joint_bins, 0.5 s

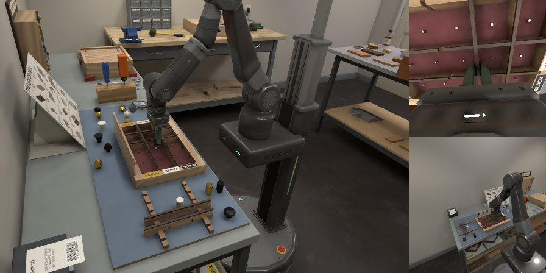R joints -2 37 101 1 42 3, 485 -48 41, 0 1 -100, -2 -100 -1, 15. Torso joints 476. Base. Camera 781 896 660, -40 -75 -52, -90 44 6

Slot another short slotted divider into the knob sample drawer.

128 125 127 128 133 128 38 128 128 128 128
